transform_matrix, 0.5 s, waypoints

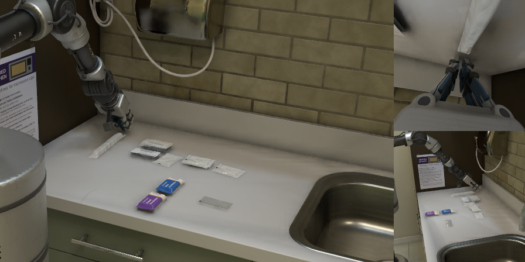R 584 -524 34, 53 -47 -70, 66 75 0, 9. Camera -1269 42 768, 85 -37 -36, -38 -92 5
matrix: -0.525 0.662 0.535 0.584 0.463 0.750 -0.473 -0.524 -0.714 -0.001 -0.700 0.034; gripper: 0.009

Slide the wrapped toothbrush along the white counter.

matrix: -0.535 0.663 0.524 0.549 0.477 0.748 -0.461 -0.497 -0.697 0.004 -0.717 0.032; gripper: 0.010
